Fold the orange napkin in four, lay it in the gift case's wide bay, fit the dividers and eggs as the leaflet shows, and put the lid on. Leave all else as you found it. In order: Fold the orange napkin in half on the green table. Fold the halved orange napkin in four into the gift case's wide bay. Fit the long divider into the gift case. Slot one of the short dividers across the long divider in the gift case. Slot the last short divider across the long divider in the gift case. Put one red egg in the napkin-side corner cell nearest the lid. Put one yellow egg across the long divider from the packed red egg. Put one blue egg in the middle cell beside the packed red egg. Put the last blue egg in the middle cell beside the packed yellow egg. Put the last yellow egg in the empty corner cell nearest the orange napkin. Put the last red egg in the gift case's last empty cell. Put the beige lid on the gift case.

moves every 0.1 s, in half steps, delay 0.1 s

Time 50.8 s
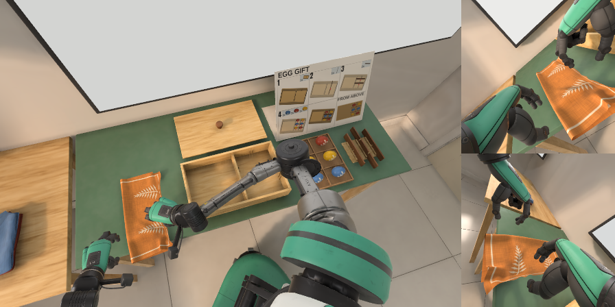C563 R444710291485599505408484534044t515518624i524576625m506577625r490541566l479539559e547662327 L408710270496599514522515404045t515483624i524424625m506423625r490459566l479461560e432632165

R506510468498510496500 L500510496498514501500
R503504487 L502502499500506500500
hold
hold
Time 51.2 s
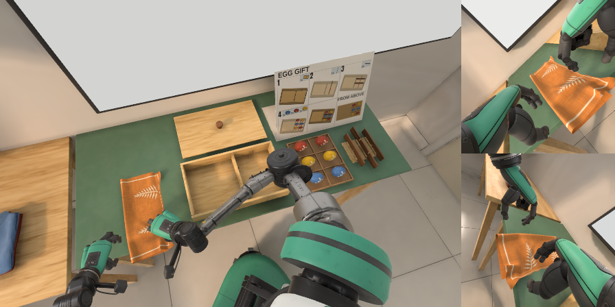C563 R446712284487599505410486542044t515518624i524576625m506577625r490541566l479539559e542667324 L408712270499599514511514402045t515483624i524424625m506423625r490459566l479461560e433638164

hold
hold
hold
R491512478505500511500e488512490 L516510492512500501500
R481526454511502521500e479532475 L536522482524500504500
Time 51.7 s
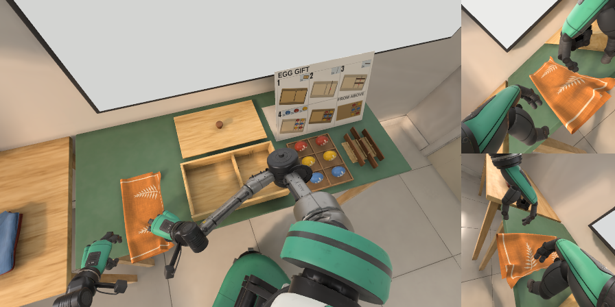C563 R446712284487599506411485542044t515518624i524576625m506577625r490541566l479539559e542667324 L408712270498599515511515402045t515483624i524424625m506423625r490459566l479461560e433638164

R475534437516502528500 L545530473531500504500
R476534434518500531500 L551530472535500503500e513548437
R481538445517500534500 L545534478537500502500e521574440
R488542463515500535500 L533538486539500503500e525574456
